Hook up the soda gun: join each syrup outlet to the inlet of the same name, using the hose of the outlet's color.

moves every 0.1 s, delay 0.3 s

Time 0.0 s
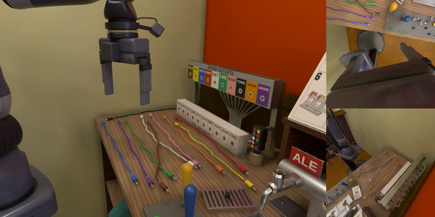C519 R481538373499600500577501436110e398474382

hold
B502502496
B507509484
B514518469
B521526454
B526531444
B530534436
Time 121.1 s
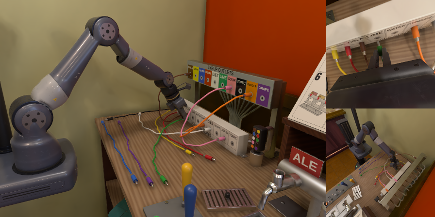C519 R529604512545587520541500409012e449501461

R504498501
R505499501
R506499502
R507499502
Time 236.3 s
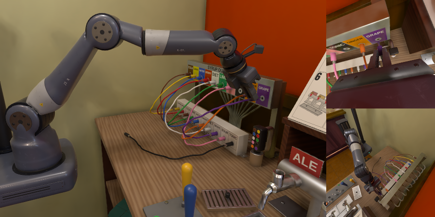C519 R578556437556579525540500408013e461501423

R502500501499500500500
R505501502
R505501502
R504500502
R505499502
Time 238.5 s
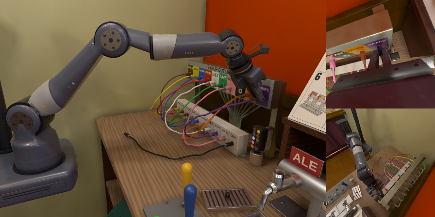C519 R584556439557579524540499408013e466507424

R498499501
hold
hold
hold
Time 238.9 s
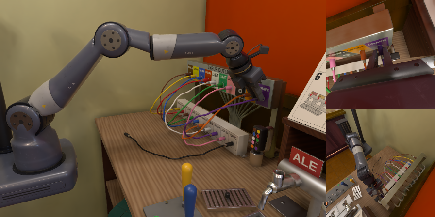C519 R584556439556579524540499409025e466507424

hold
hold
R493490498
R484480498
R467476502500497500500
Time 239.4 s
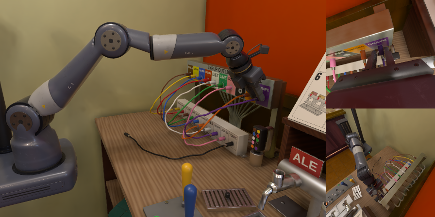C519 R584556439556579524541499409025e466507424

R451479508500493500500
R441485513500488500500
R438494517500483501500
R437499519500480501500
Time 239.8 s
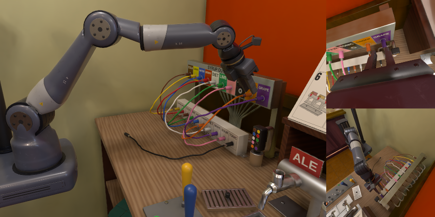C519 R571548440555579527545499411025e454494423

R437501520500479501500
R436502520500479501500
R436502520500479500500
R437503520500480500500
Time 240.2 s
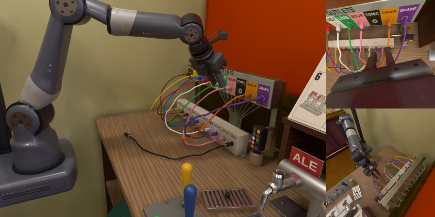C519 R544547448545579541567499426025e434482423

R436504521500479501500
R436506521500479501500
R438510521500479501500
R439516523500479501500
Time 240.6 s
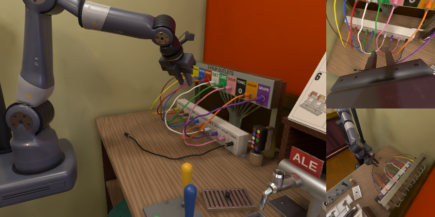C519 R516548457531579553586499450025e417476423

R444522523500480501500
R448531524500479501500
R453538524500479501500
R460544523500479501500
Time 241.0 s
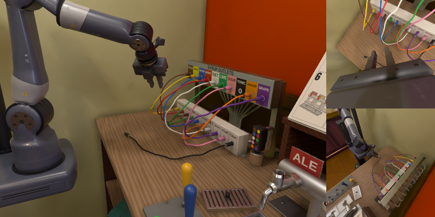C519 R490555467514579559597500478025e405474423

R464548522500480500500
R469551520500480500500
R473551517500481500500
R480548513500486500500
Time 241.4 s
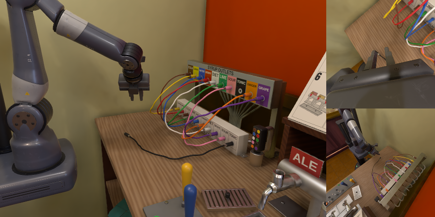C519 R471574477495579561600500509025e410475426

R486543508500491500500
R493531503500496500500
R498520501
R500509499500500500500
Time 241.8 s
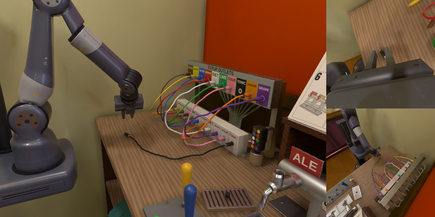C519 R462595483481579558595500530025e426480433

R500503499
hold
hold
hold
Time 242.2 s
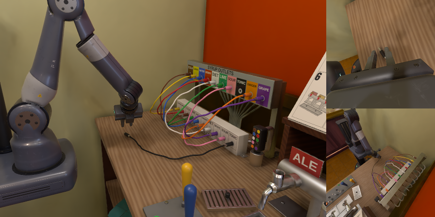C519 R461600483481579558595500531025e431482435

hold
R501499499
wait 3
R499504499500495500494
R499508499500490500500
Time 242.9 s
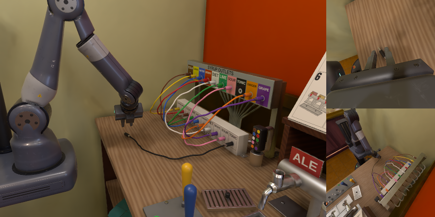C519 R461600483481579558595500531025e431482435

R500513499500483501500
R499516498500477501500
R500518498500481500500
R500517499500489500500
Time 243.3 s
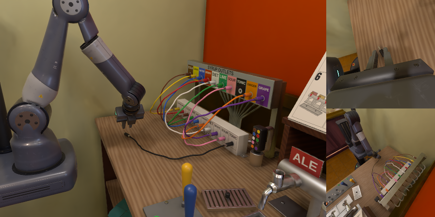C519 R461602483475579556591500541019e434483436

R499513499500495500500
R500508499500498500481
R500504499
hold
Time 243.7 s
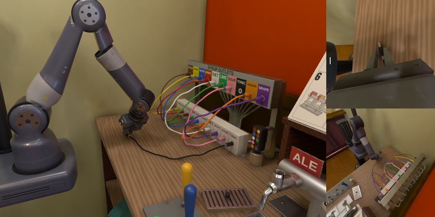C519 R461611483461579548578501562019e445490441

hold
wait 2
R500491499
R501479499500502499500
R508463497500507499500
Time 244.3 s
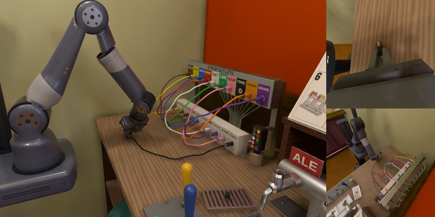C519 R461611483461579548578501562013e446491441

R517452494500513500500
R527450490501520501500
R534452488501525500500
R540455487500527500500
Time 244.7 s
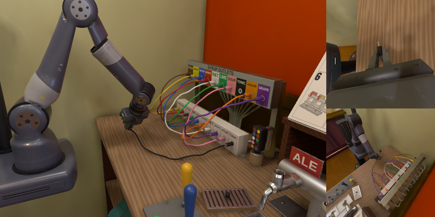C519 R466597482467579551584501554013e435484435

R544456485500528500500
R545460484501527500500
R548461482501528500500
R550463481500529500500
